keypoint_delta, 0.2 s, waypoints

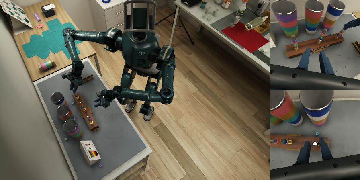R -462 1120 715, -33 87 -37, -75 0 66, 26. L -271 1089 585, -74 67 -4, -6 -1 100, 25. Base. Camera 1287, -1 84 54, 100 1 0

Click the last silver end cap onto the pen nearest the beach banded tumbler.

R499502499500500500500500500
